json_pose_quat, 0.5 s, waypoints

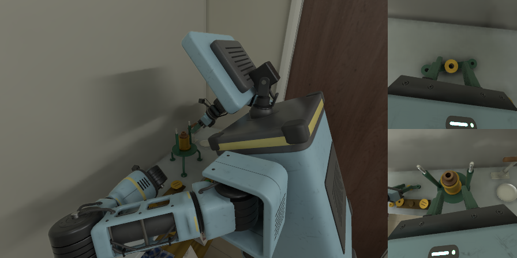R 473 -119 241, 66 23 -71, 33 -94 0, 43. L 522 220 38, 65 -4 -76, -7 -100 -1, 48. Base. Camera -58 530 636, 58 -70 -43, -78 -63 -3
{"right": {"position": [0.473, -0.119, 0.241], "rotation": [0.061, -0.913, -0.154, -0.373], "gripper": 0.043}, "left": {"position": [0.522, 0.220, 0.038], "rotation": [0.009, 0.938, -0.035, 0.346], "gripper": 0.048}, "base": [0.000, 0.000, 0.000]}

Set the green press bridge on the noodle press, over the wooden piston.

{"right": {"position": [0.481, -0.225, 0.212], "rotation": [0.025, -0.910, -0.291, -0.294], "gripper": 0.046}, "left": {"position": [0.522, 0.220, 0.030], "rotation": [0.010, 0.937, -0.035, 0.346], "gripper": 0.034}}
